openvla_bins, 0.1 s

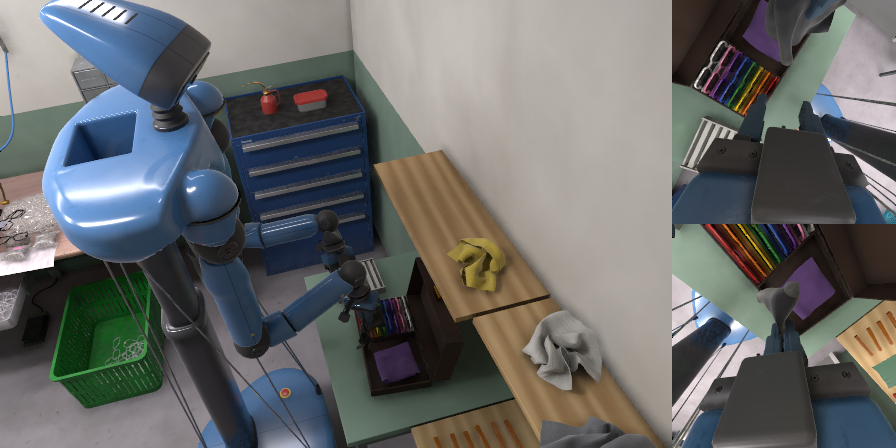R 95 289 1539, 22 68 70, 91 11 -39, 7. L 36 201 1641, 29 94 20, -86 35 -37, 48. Base. Camera 1463, -9 -75 -66

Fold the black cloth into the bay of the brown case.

127 128 128 126 121 121 14 130 128 124 127 138 130 141 128 128 128
